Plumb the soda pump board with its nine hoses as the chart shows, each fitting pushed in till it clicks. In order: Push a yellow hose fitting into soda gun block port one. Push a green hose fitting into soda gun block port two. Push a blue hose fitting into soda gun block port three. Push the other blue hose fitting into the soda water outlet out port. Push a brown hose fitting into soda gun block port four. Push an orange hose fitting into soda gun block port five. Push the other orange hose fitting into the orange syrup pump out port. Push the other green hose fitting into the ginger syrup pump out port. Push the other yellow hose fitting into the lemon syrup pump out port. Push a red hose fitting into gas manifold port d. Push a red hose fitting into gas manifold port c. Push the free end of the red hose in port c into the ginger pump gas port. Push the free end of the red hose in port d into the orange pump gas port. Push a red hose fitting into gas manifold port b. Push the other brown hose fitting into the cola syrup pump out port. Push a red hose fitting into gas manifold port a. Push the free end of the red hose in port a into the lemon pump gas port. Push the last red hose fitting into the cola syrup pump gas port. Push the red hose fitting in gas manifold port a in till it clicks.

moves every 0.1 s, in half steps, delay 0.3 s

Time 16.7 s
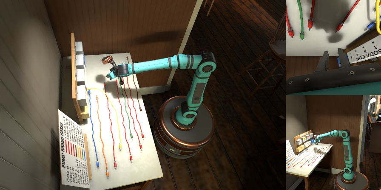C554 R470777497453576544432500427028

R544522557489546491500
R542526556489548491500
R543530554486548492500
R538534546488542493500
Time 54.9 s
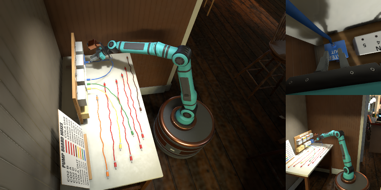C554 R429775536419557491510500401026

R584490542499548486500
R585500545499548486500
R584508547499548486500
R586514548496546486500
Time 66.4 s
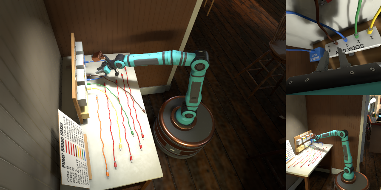C554 R447770494425565514481499402027

R524498436496546486500
R525500434495546488500
R526502432493546487500
R524502431492544489500
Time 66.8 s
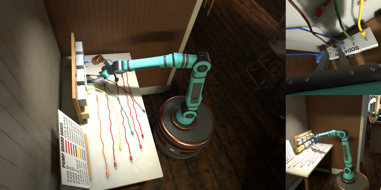C554 R450770485434570528461500408027

R523504430492544489500
R521510429491544488500
R515518428491546488500
R509524430490546490500
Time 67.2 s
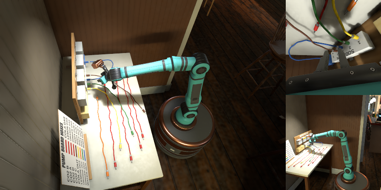C554 R454771472450576542435500424027

R501534436490544490500
R494542442487544490500
R486550451486544492500
R479554459486544492500
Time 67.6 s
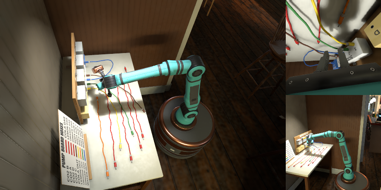C554 R455775462465580548419500441027

R476554469490536494500
R475548475491528495500
R483532486495516497500
hold
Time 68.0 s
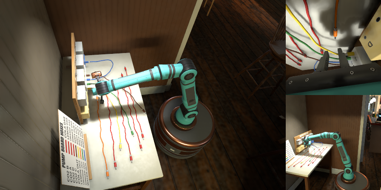C554 R452784455480585548407500463027

hold
hold
hold
hold
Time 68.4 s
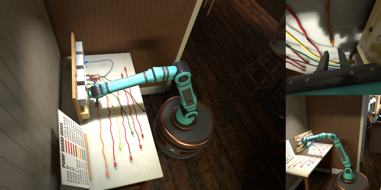C554 R450789453485587548405500470027

hold
R502508501511500504503
R500518500523498508500
R500526500533498511500
R500528500536496513500
R499528502536496513500
R501528503536496513500
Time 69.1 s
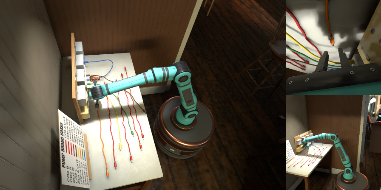C554 R450791453483582554405500469030

R500526504534496512500
R500526504533498511500
R500524504523498508500
R499522502
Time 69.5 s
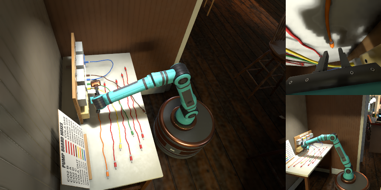C554 R449796453476568570406500467030

R502516501
R503508499502500501500
hold
hold
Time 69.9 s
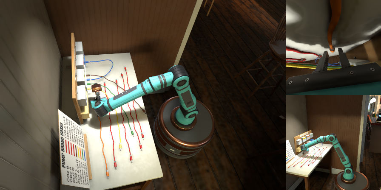C554 R449800454472557577406500466030

R502498501
R502498501500500500470
hold
hold
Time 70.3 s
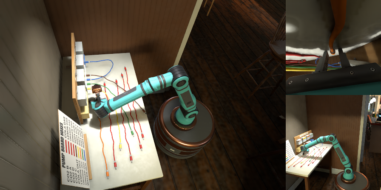C554 R449801454472557578406500466030

hold
R502486501
R502466501500498500500
R501438503500488500500
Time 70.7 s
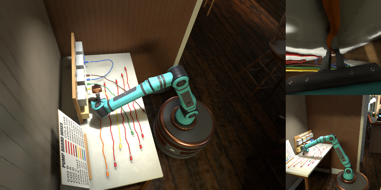C554 R449802454472557578406500466013

R499410506500474500500
R498396520499462502500
R499392534499454502500
R502402554499452502500
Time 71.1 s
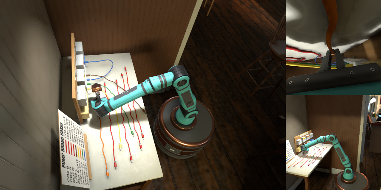C554 R449794454468557576408501461013

R506416572500450500500
R508428584500450500500
R512440594499450502500
R513446596499450502500
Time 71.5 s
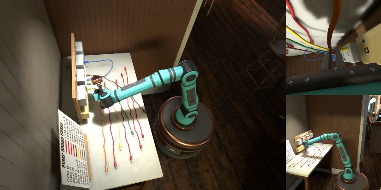C554 R448778460451557566420500440013

R514450599499450502500
R515452597502452501500
R512458594499454502500
R511466586499458502500
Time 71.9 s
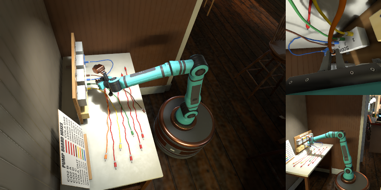C554 R450769475434557549440500420013

R504478575499464502500
R499492564502470501500
R496502557502472501500
R492510551502474501500
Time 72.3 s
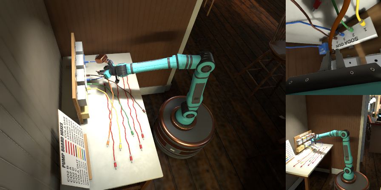C554 R452762491424557530464500407013

R489518544499474502500
R484528537500476500500
R483536531500476500500
R479540530500474500500
